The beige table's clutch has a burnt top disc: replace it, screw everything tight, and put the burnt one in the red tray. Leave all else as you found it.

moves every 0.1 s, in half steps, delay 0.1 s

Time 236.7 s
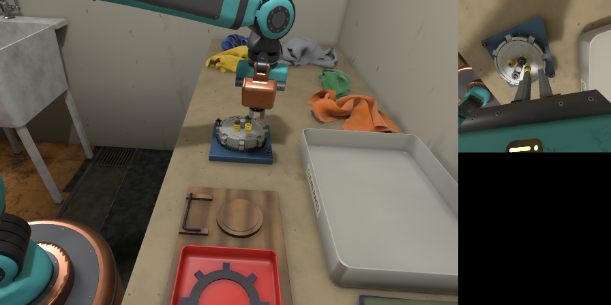C537 R520589407499600500600501496016

R522496457500368498500
R521498458500366500500
R521502459500366500500
R520510460500368500500
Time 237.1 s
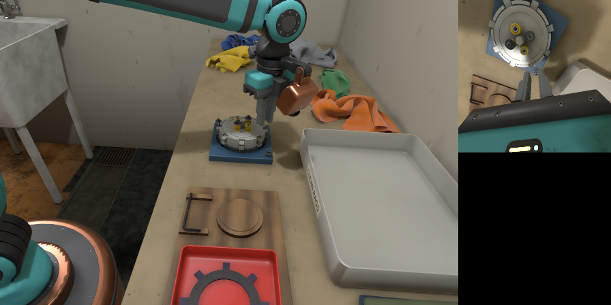C537 R524589400499600500574500567016

R519518464500368497500
R514530473501366497500
R508538482499364498500
R503544491500374500500
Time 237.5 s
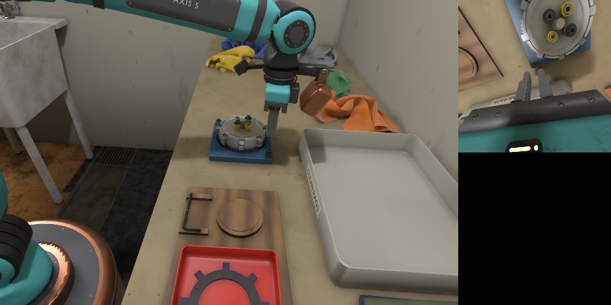C537 R527593394500600500505500600016

R500544498500390500500
R498532500500426500500
hold
hold
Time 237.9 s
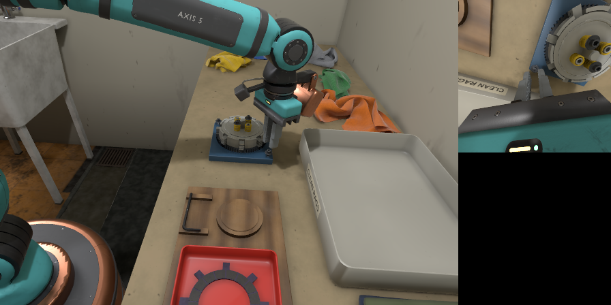C537 R528600393500600500449500586016

hold
R498498499500500500500
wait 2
R499510502
R499524502
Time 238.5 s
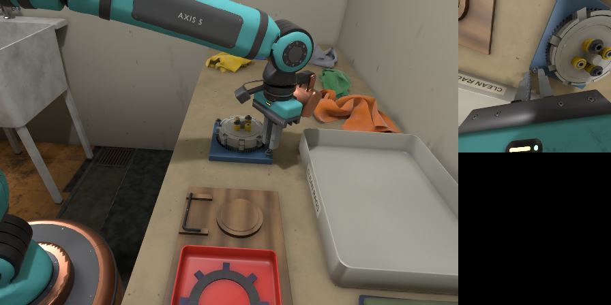C537 R528600393500600500446500584016

R499530502
R497526501
R497514501
hold
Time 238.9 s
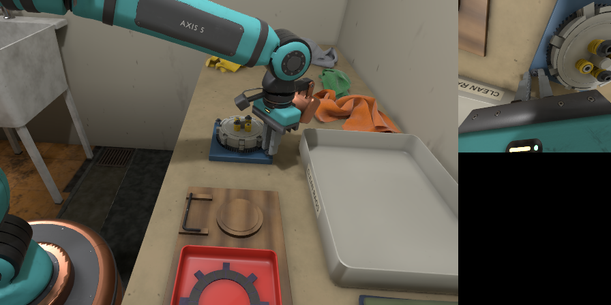C537 R528605393500600500446500584016

R498500499
R498498499501500498484
hold
hold
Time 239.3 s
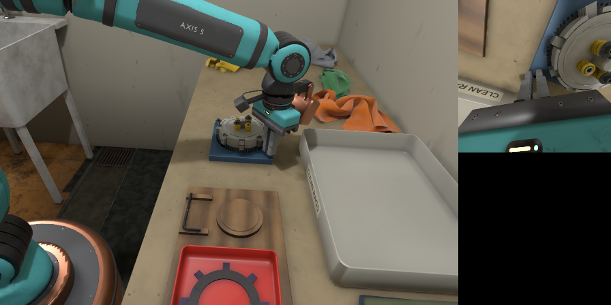C537 R528606393500600500446500584008

hold
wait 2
R497474501500478500500
R497452501500454500500
R497436501500416500500
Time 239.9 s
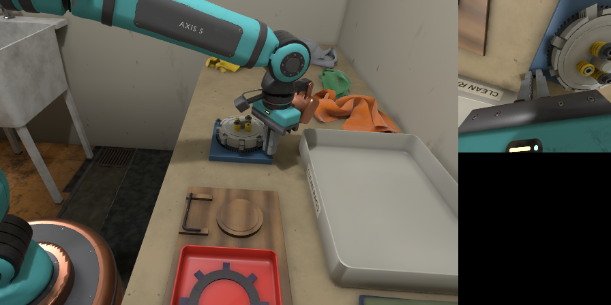C537 R528604393500600500442500581008

R497436500500388500500
R496440504500368500500
R491442508500362500500
R480454519500358500500
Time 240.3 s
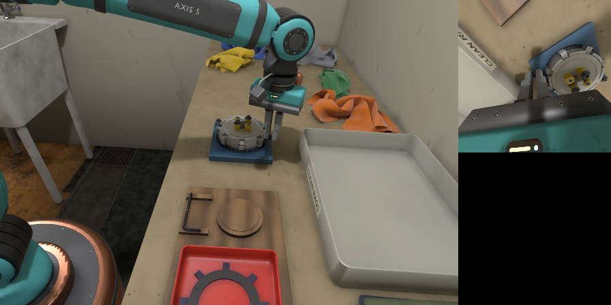C537 R527594394500600500405500530008

R471466530500356500500
R464482538500354500500
R460490542500354500500
R457494544500354500500
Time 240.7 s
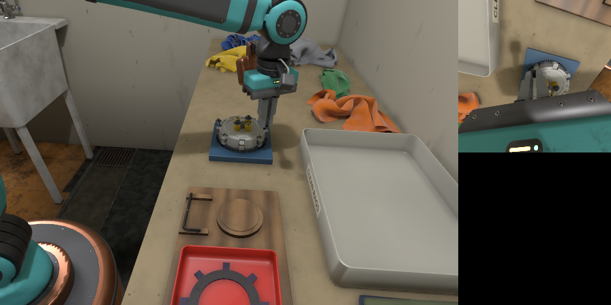C537 R523589399500600500414500448008

R458496546500354500500
R464504538498362501500
R471514531498376501500
R482514518500414500500
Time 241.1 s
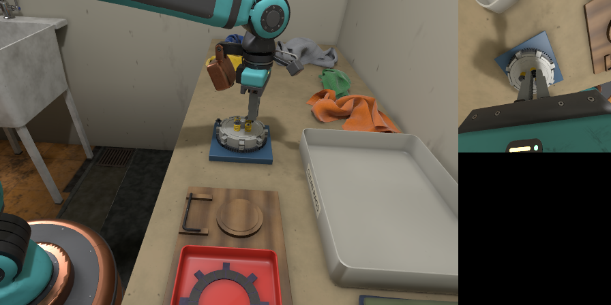C537 R516589406500600500490500401008

R489508509500454500500
hold
hold
hold
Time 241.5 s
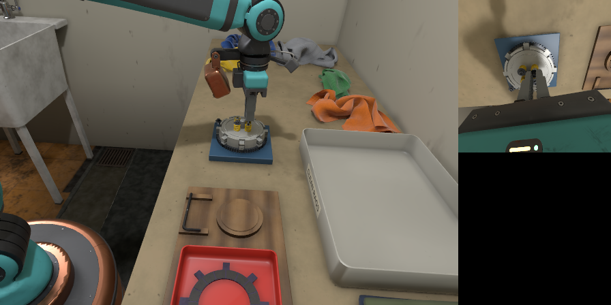C537 R515591408500600500510500400008

hold
R498500498
R498504498
R498506500
R500508500
R500508500
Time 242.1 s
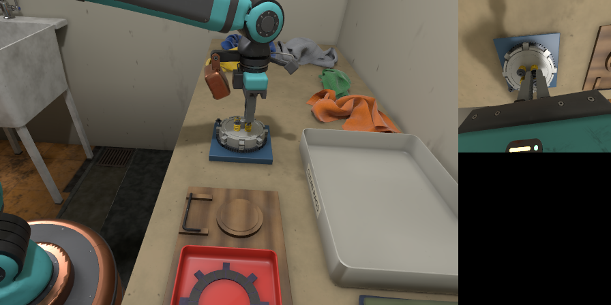C537 R515592408500600500510500400008

R500508498502502500500
R498506498502536500500
R498502500500580500500
R498500498500618500500
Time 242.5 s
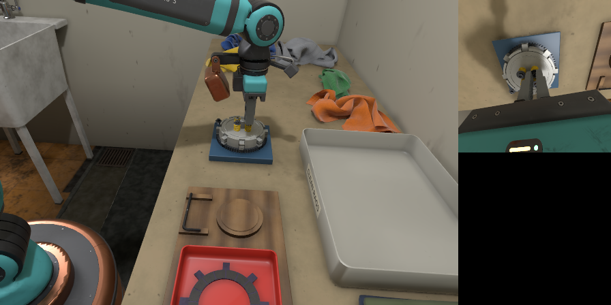C537 R515593408500600500493500400008

R498500498500634500500
R498500499500638500500
R497500499500638500500
R499500498500638500500
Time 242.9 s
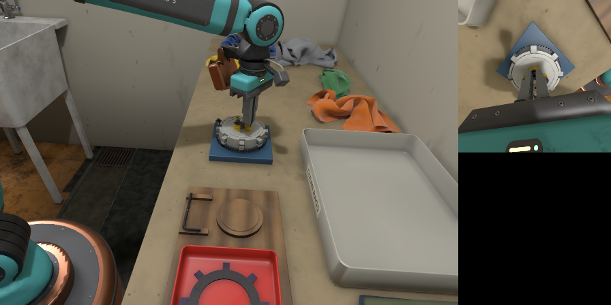C537 R515593407500600500431500428008

R498500499500640500500
R498500499500640500500
R498500499500640500500
R498500500500640500500
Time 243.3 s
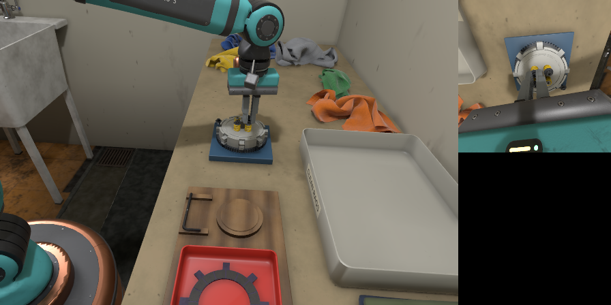C537 R515593407500600500400500500008

R498500498500640500500
R499500498500640500500
R499500498500638500500
R500500500497638500500
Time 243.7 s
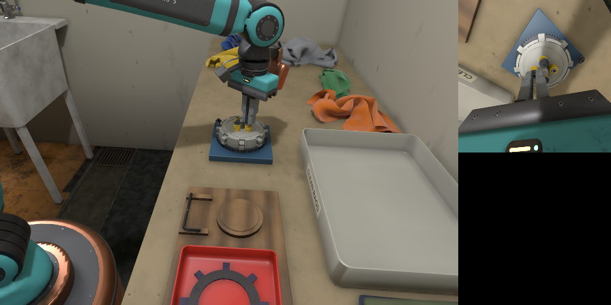C537 R515593407500600501439499579008

R498500499498638499500
R498500499498640499500
R498500499500640500500
R498500498500640500500
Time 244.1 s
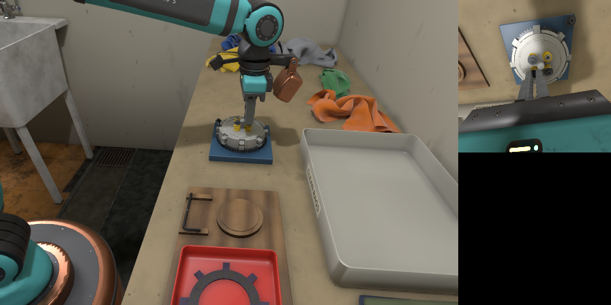C537 R515593408500600500505500600008

R498500498500640500500
R499500498498640501500
R499500498498640501500
R499500499499638501500
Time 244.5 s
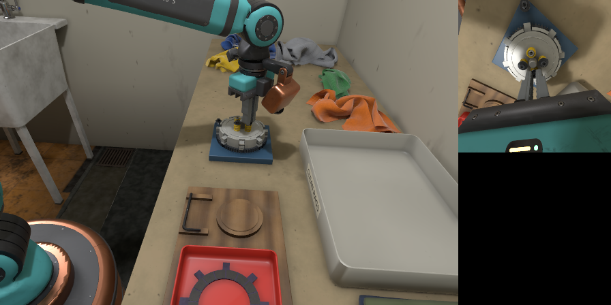C537 R515593408500600500582500557008

R498500499500638500500
R498500499500638500500
R498500500500640500500
R500500498500640502500
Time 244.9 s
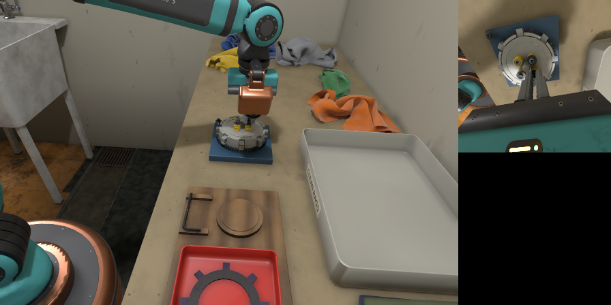C537 R515593408500600500600500490008

R500500498500640502500
R499500498501626502500
R499500498500586500500
hold
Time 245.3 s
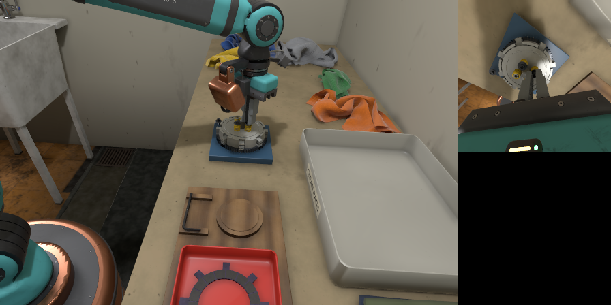C537 R515593408500600500564500424008

hold
hold
hold
R498498499
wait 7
R498498499500456500510
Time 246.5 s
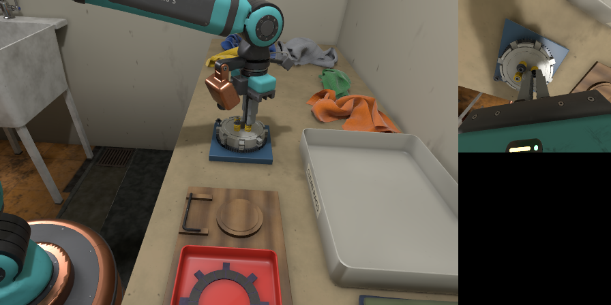C537 R515593408500600500556500417008

R498500499500410500506
R498500499500374500500
R499500499500364500500
R497496499500362500500
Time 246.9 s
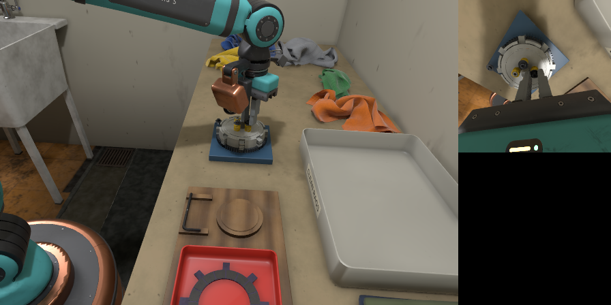C537 R515594407500600500584500445014

R498496501499362498500
R498496500500362498500
R498498500500362498500
R498498500500362500500
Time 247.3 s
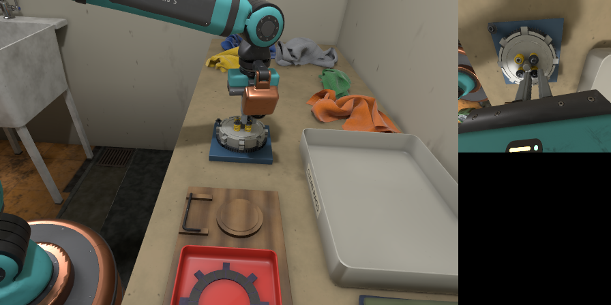C537 R515593408500600500595500532014

R498498499500360500500
R498496499500360500500
R499496499501362499500
R497498499502362499500
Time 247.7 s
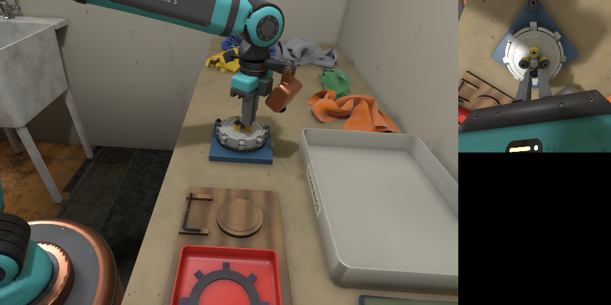C537 R515593407500600500550500587014

R498498501502362499500
R498498500500362500500
R500498500500362500500
R498498499500362500500
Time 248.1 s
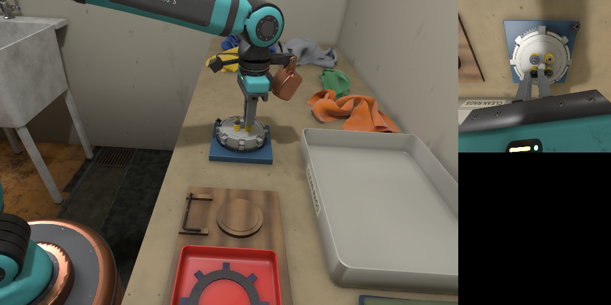C537 R515593408500600500472500596014

R498498499500362500500
R498496499500362500500
R499496498502362499500
R499498498502360499500
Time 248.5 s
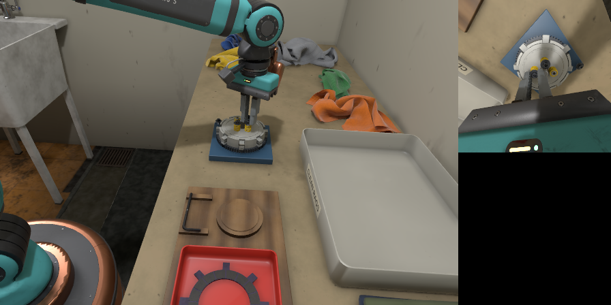C537 R515593408500600499411500546014

R498498499500360500500
R498498500500362500500
R498498500500362500500
R498498499500366500500
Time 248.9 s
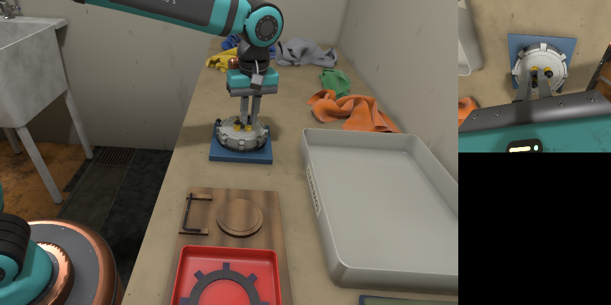C537 R515593407500600500406500466014

R498498499500374500500
R497496500500438500500
R498496501498520501486
R500498500498592501500
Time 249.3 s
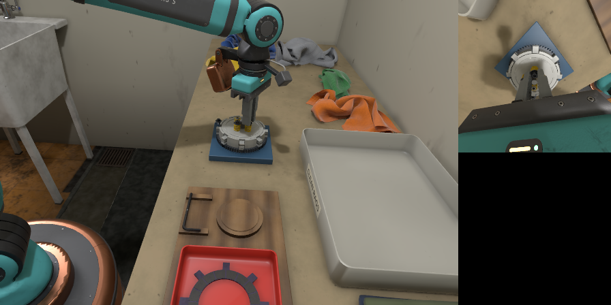C537 R515593407500600500450500414014

R500498500500626500500
R499498499500636500500
R498498499501638498500
R498498499500638500500
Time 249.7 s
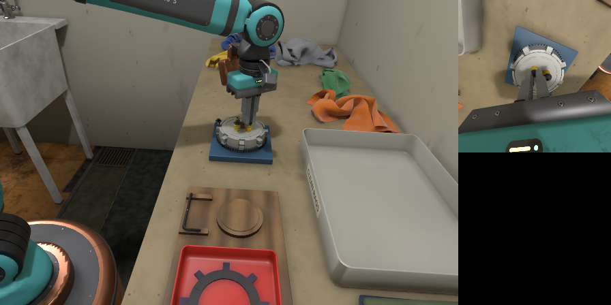C537 R515593408500600500406500467008

R498498500500638498500
R498498500500638500500
R498498498500638500500
R499498498500640500500
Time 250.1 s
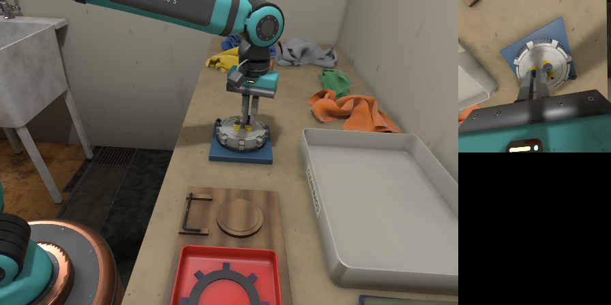C537 R515593408500600500407500536008

R499500498499640498500
R499500499499638499500
R498500499498638499500
R498500499500638500500
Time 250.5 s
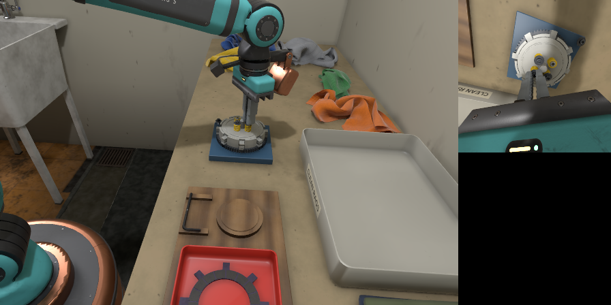C537 R515593408500600500463500593008

R498498500500638500500
R498500500500638500500
R498500499498638500500
R499500498498638501500
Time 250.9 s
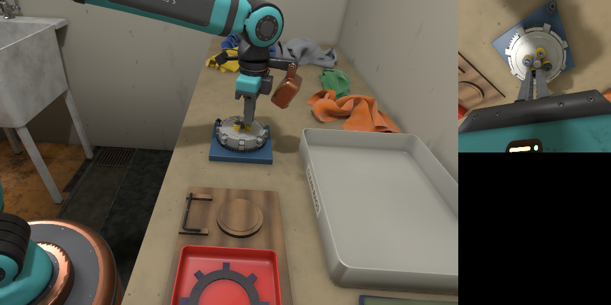C537 R515593408500600500542499591008

R499500498498640501500
R499500499500640500500
R498500499500640500500
R498500499500638500500
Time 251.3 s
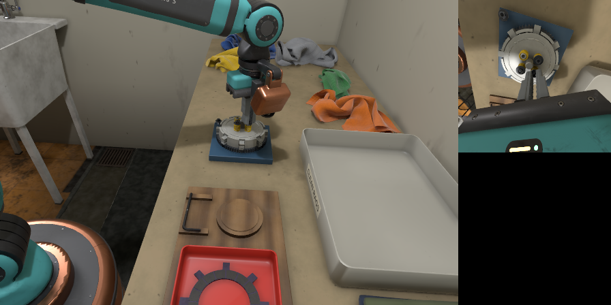C537 R515593408500600500595500532008

R498500500500638502500
R498500500500638502500
R498500499500638500500
R499500498500610500500
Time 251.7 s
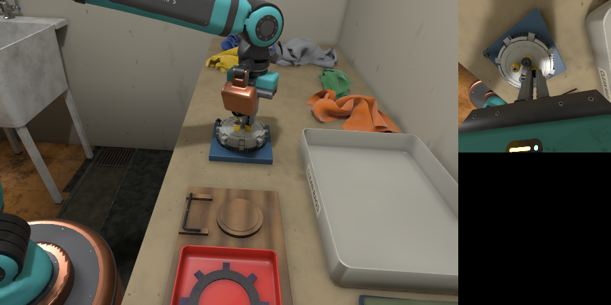C537 R515593408500600500583500444008

R499498498500566500500
hold
hold
hold
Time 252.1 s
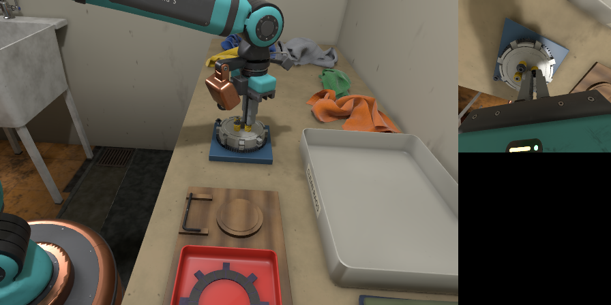C537 R515593408500600500556500417008

R498498499500494500510
R498498499500456500506
R498498499500412500500
R498498499500378500500
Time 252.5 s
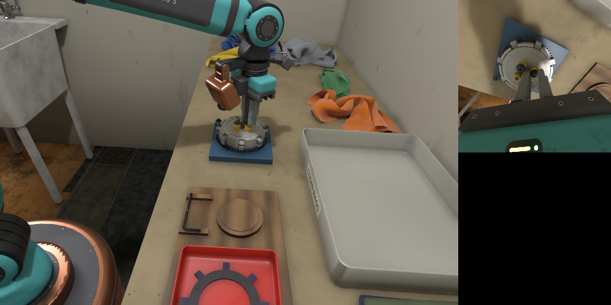C537 R515593407500600500565500424014

R499498501500364500500
R498498501500362500500
R498496501500362500500
R498496498502362500500
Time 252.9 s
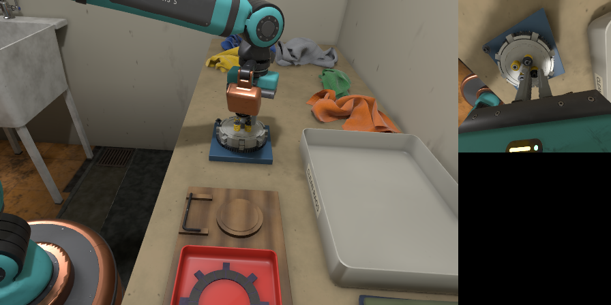C537 R515594408500600500600500492014

R498496498502362500500
R498498500500360498500
R498498499501360498500
R497498500501362498500
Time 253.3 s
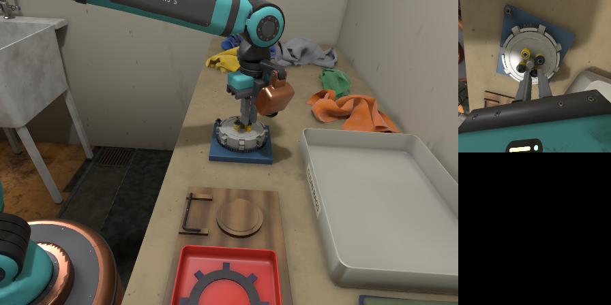C537 R515593407499600500581500559014

R499498499500362500500
R499498498500362500500
R498498501500362500500
R498496500500362500500
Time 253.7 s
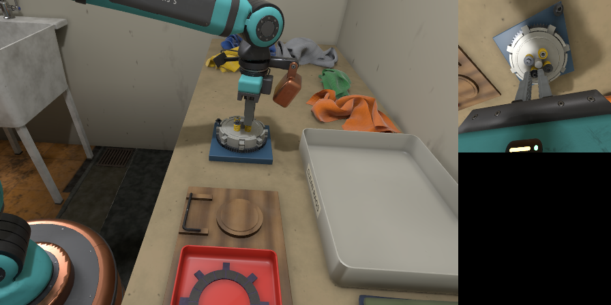C537 R515593407500600500512500599014

R498496500502362500500
R498496499502362501500
R498498499501362498500
R498498499501362498500
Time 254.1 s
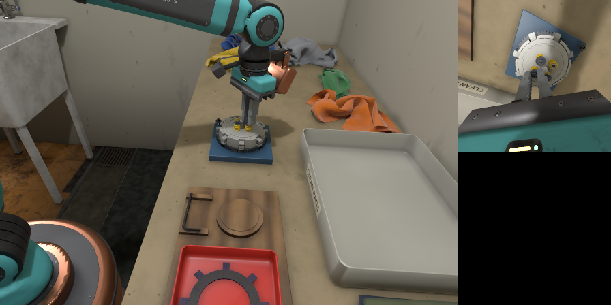C537 R515593407500600500436500577014

R499498498500360500500
R499498498500360500500
R498498501500362500500
R498498500500362500500
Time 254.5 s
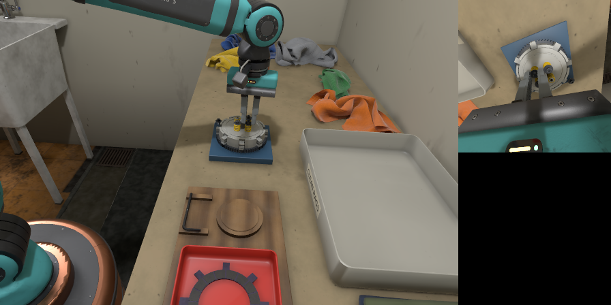C537 R515593407500600500400500506014

R498498500500362500500
R498498499500364500500
R498498499500374500500
R499496499500440500500
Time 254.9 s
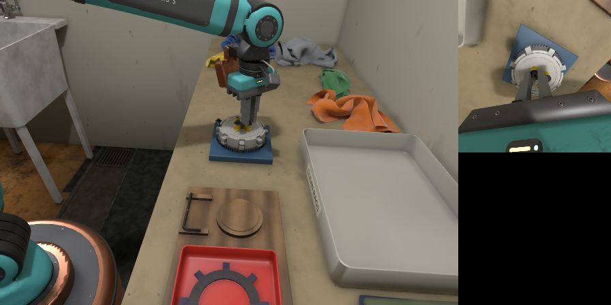C537 R515594407500600500427500432014

R499496498500520500486
R498498501500592500500
R497498499500624500500
R497498500500636500500
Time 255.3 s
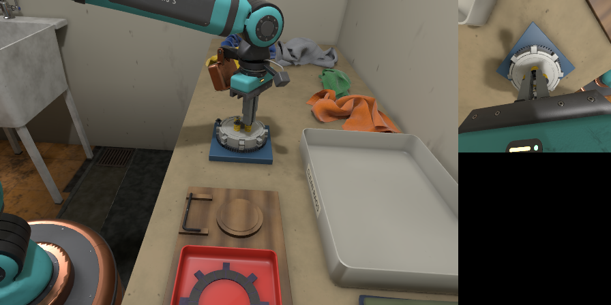C537 R515593407500600500433500426008

R497498500500638500500
R498498499500640500500
R498498500500638500500
R498498500500638500500
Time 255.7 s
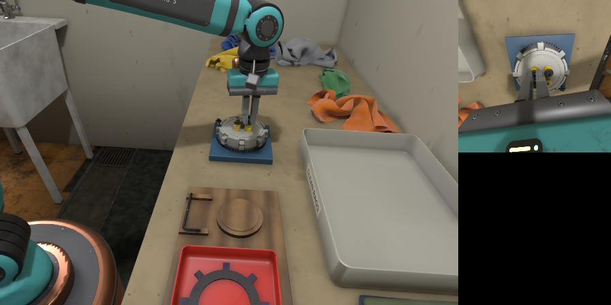C537 R515593407500600500400500497008

R498498500500638500500
R500498500500640500500
R500498500500640500500
R500498500499638499500
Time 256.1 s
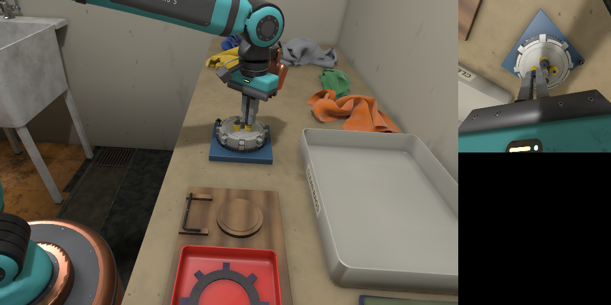C537 R515593407499600500429500570008

R500498500499638497500
R500498500499638497500
R500498500500638498500
R500498500500638500500
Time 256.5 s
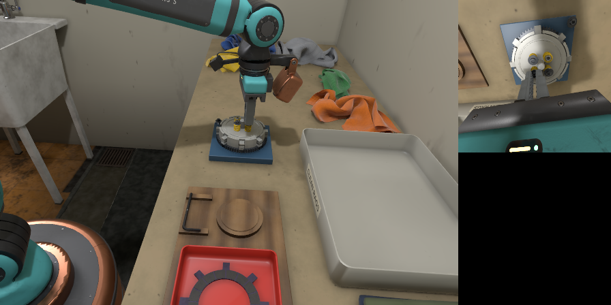C537 R515593408500600500513500599008

R500498498500638500500
R499498498500638500500
R499498498499638498500
R499498499497638500500
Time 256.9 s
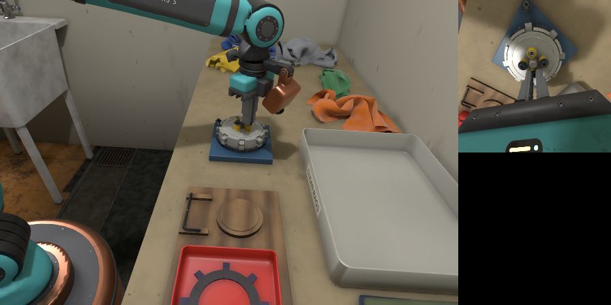C537 R515593408500600501581500559008

R498498499497640501500
R499498497500640500500
R498498498500640500500
R498498498500638500500
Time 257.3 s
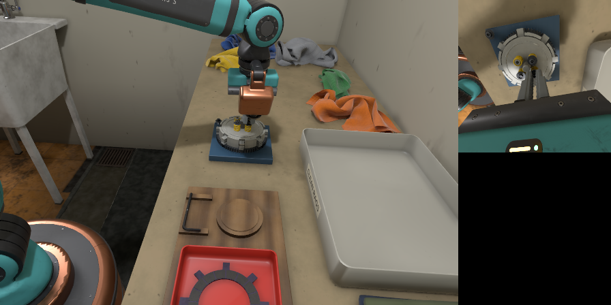C537 R515594408500600500600500492008

R498498499501638502500
R499498498500610500500
R499498498500566500500
hold
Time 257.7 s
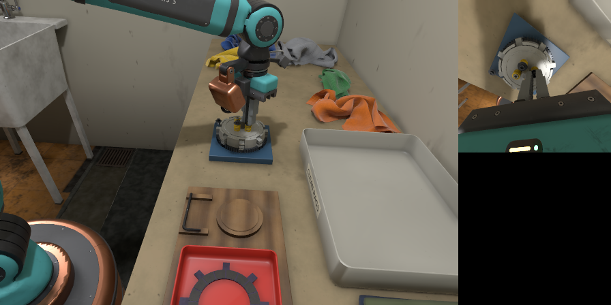C537 R515594408500600500565500424008

hold
hold
R498498499500494500510
R498498499500456500506
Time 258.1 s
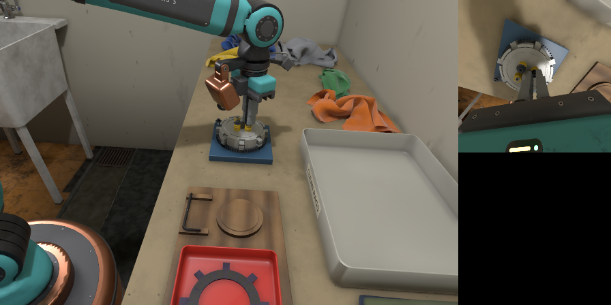C537 R515594408500600500556500417008

R498498499500412500500
R498496499500378500500
R497496500500364500500
R497496499500362500500
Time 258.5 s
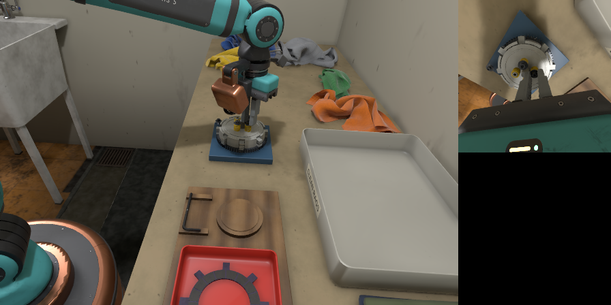C537 R515594407500600500583500445014

R498498501500360500500
R498498500500362500500
R498498500500362498500
R498496500500362498500
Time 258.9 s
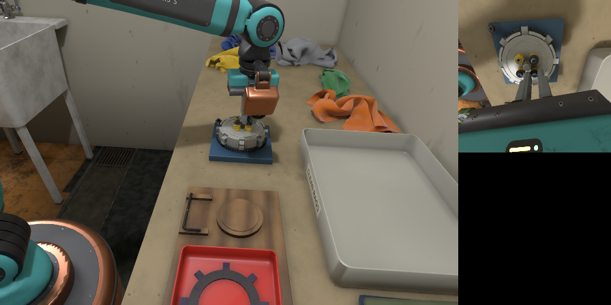C537 R515593408499600500597501523014

R498496499501362498500
R498498499500362500500
R499498499500362500500
R499498498500360500500
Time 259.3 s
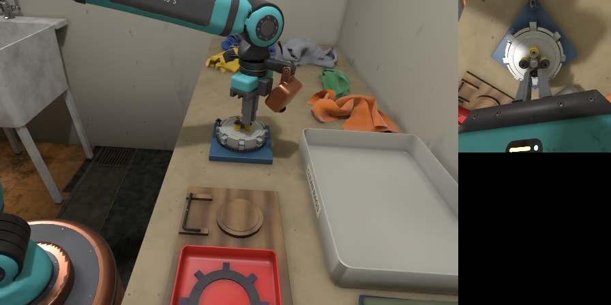C537 R515593408500600500542500591014

R497496499502360499500
R498498500502362500500
R498498500500362500500
R498498499500362500500
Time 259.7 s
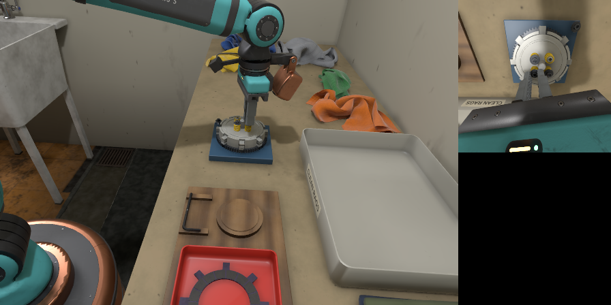C537 R515593407500600500472500596014

R498498499500362500500
R498496499500362500500
R499498498502362499500
R500498500502362499500
